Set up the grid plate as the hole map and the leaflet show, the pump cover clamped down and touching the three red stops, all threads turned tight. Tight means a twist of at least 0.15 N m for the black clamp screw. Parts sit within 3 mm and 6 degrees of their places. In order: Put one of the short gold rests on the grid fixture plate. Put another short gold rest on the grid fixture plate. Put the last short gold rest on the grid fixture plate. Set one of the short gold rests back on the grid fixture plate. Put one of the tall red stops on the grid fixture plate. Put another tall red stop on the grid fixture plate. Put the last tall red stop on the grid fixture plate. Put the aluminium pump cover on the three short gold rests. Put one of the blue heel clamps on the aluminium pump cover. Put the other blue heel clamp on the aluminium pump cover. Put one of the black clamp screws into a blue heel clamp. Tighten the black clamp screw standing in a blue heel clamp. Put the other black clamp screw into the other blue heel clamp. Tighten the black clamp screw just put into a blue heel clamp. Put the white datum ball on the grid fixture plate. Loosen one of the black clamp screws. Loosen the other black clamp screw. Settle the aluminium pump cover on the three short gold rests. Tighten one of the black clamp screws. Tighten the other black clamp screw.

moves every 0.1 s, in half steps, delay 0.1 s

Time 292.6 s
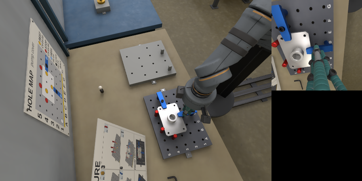C562 R546664312500600500572500569012e580552342

R500502500500620500500
R500500500500618500500e505500496
R500500500501618502500
R500500500500612500500
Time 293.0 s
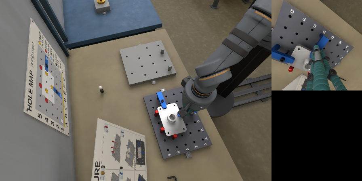C562 R547664312500600500599500489012e581552341

R500500500500572500500
hold
hold
hold
